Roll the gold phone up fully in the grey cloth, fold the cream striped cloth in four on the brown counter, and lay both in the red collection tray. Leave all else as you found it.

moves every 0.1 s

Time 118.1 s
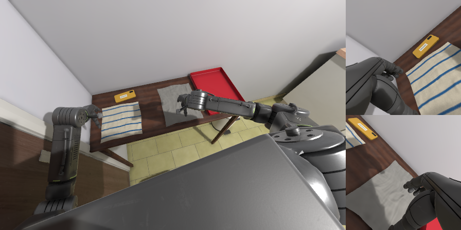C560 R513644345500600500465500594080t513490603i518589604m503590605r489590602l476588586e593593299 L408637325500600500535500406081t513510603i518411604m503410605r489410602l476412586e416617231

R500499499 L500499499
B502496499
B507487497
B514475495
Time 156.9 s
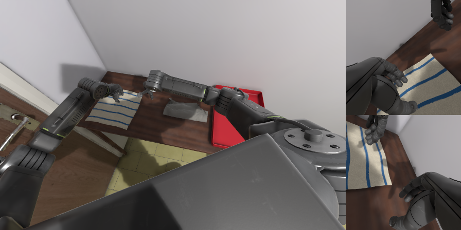C560 R467637360500600499454501589037t512515605i518564605m503564605r490565602l477566592e553594317 L426637356500600499490499401036t513485604i517436605m504436606r490436602l476434592e402591261

R445518476501532500500e427510487 L432517509
R445519476501532500500e425496491 L432517509500498500500
R447519477501531500500e425480496 L433517509500498501500
R452521479501529500500e427473494 L436518509501498501500
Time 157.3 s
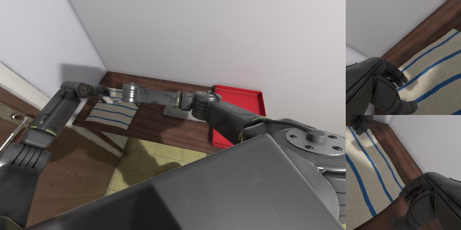C560 R452643353500600499482501598037t512515605i518564605m503564605r490565602l477566592e530595314 L407642359501600499491499400036t513485604i517436605m504436606r490436602l476434592e400589262

R465523485501522500500e440476492 L448522507501498501500
R478525491501515500500e456484489 L462527504
R490525496e472491491 L480529502
R497523498e482497492 L492528500
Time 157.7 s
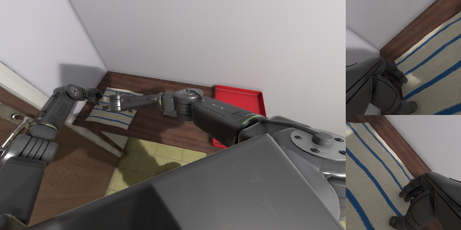C560 R442651350501600499502501600037t512515605i518564605m503564605r490565602l477566592e515589311 L393650361501600500493500400036t513485604i517436605m504436606r490436602l476434592e405587268

R500516499 L499520500
R501509499 L501511499
R501503499
hold
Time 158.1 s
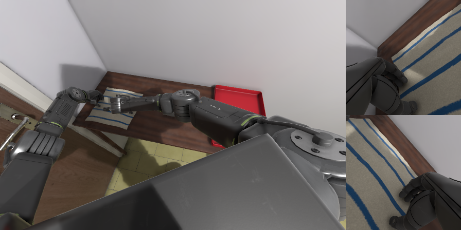C560 R441655350500600500503500600037t512515605i518564605m503564605r490565602l477566592e512589310 L392655362500600500493500400036t513485604i517436605m504436605r490436602l476434592e408587271

Li500499500
Lt500501500
Rt500503500i500497500m500497500r500497500l500498500 Lt500497500i500503500m499503500r500503500l501503500
R501502500t500505500i500495500m500495500r500495500l500496500 L502502499t500495500i500505500m500505500r500505500l501505500
R501503501i500495500r500495500 L502502500l500505500
Rt500505500i500495500m500495500r500495500l500496500 Lt500495500i500505500m500505500r500505500l500505500
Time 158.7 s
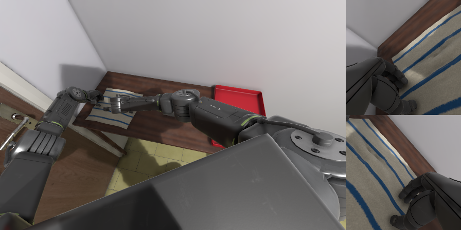C560 R441655350500600500503500600031t512517605i518561605m503560605r490560602l477563592e512589310 L392655362500600500493500400030t513482604i517440605m504440605r490440602l477438592e409587272

Rt500505500i500495500m500495500r500495500l500496500 Lt500496500i500505500m500505500r500505500l500505500
Rt501505500i500494500m500495500r500495500l500496500 Lt500496500i500505500m500505500r500505500l500505500
Rt501506500i500494500m500495500r500495500l500495500 Lt500495500i500505500m500505500r500505500l500505500
Rt501506500i500494500m500495500r500495500l500495500 Lt500495500i500505500m500505500r500505500l500505500
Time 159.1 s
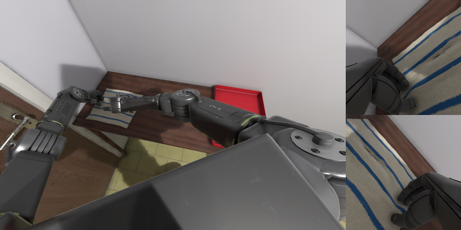C560 R441655351500600500503500600022t512521605i518555606m503555605r490554602l477558592e512589310 L392655362500600500493500400021t513479605i517445605m504446605r490446602l477445592e409587273

Rt500506500i500494500m500495500r500495500l500495500 Lt500495500i500505500m500505500r500505500l500505500
Rt500507500i500494500m500495500r500495500l500495500 Lt500494500i500506500m500505500r500505500l500505500
Rt500507500i500493500m500495500r500495500l500495500 Lt500494500i500506500m500505500r500505500l500505500
Rt500508499i500493499m500495500r500495500l500495500 Lt500493500i500506500m500505500r500505500l500505500
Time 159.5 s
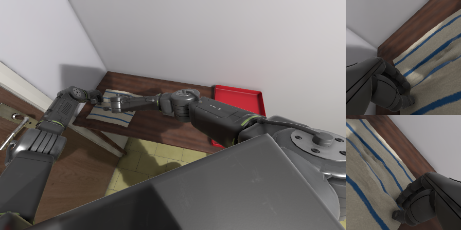C560 R441655351500600500503500600010t512526605i518549606m503549605r489548602l477551592e512589311 L392655362500600500493500400010t513474605i517451606m504452605r490452602l477451592e409587273

Rt500508499i500492499m500495500r500495500l500494500 Lt500493500i500507500m500505500r500505500l500505500
Rt500508499i500493499m500495500r500495500l500494500 Lt500492499i500508499m500505500r500505500l500506500
Rt501507500i500495499m500495500r500494500l500494500 Lt500491499i500509498m500505500r500505500l500506500
Rt501502499i500495498m500494499r500495500l500494500 Lt499493499m500505500r500505500
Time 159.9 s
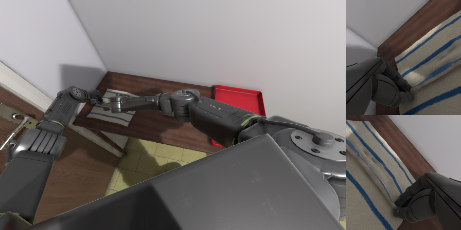C560 R441655351500600500503500600001t512530606i518543606m503544606r489542603l476544592e512589311 L392655363500600500493500400000t513470605i518457606m504458606r489458602l476458592e409587273

Rt501506498i499498499m500497499 Lt500488496i500507497m500503498
Rt502515495i499493497m501496498 Lt501478492i499512495m500506497
Rt503525491i498489495m501495497 Lt503471487i498516493m501507496
R502503500t504530487i498485493m501493496
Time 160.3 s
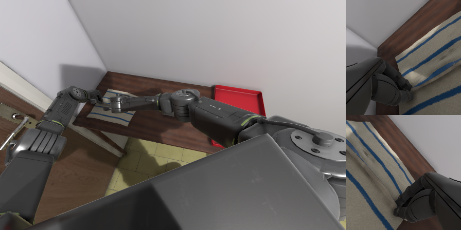C560 R441655351500600500503500600000t512531605i518542605m504542606r489539603l476540592e512589311 L392655362500600500493500400000t514468606i519458606m503459606r489462602l476460592e409587273

Lt502472487m501508496
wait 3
L501502498
R502498500 L501498499
R502493500 L501492498
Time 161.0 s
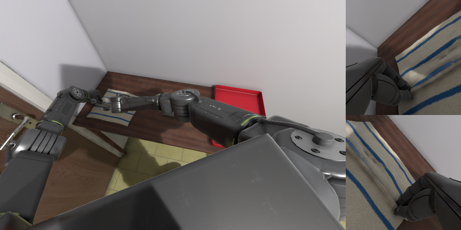C560 R441655351500600500503500600000t512532605i517542605m504543606r489539603l477540592e512589310 L392655362500600500493500400000t513468605i517459605m504459606r489462602l476460592e409587273

R502484500e504492508 L502484498
R502477499e505486512 L502478498
R502479498e503486511 L503480497500500500500
hold
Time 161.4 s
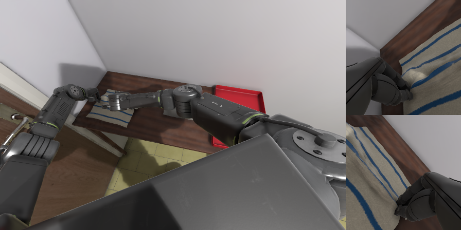C560 R442650350500600500503500600000t512532605i517542605m504544606r489539602l477540592e514586313 L392650362500600500493500400000t513468605i517460605m504460605r489462602l476460592e406587268

L502494498
hold
hold
hold
